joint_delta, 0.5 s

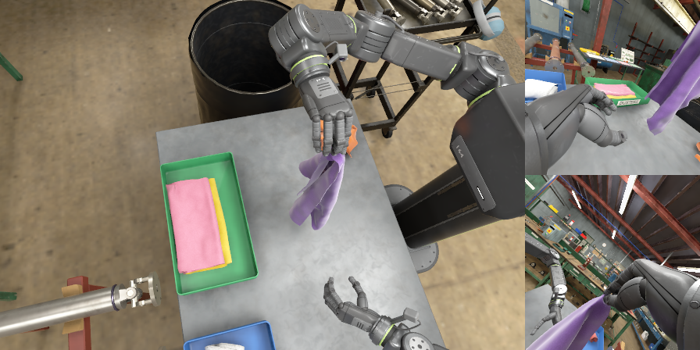R joints 100 26 -61 59 146 -75 -51, 545 -30 1321, -7 67 -74, -8 74 67, 0, tips 12 33 104, 17 43 106, 4 39 105, -11 38 102, -24 40 91. L joints 67 72 -82 108 137 -20 4, 509 174 986, -9 -86 -50, -99 14 -6, 38, tips 13 -14 105, 18 -64 105, 4 -65 105, -11 -65 102, -23 -67 92. Torso joints 708. Base. Camera 751 173 1809, -14 -35 -93, -97 23 6

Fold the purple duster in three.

R500500500499500500500500t503516493i500489495m501496498 L468480515512526570505492t500492499i500503500m500501500r500502500l500502500 B500500500
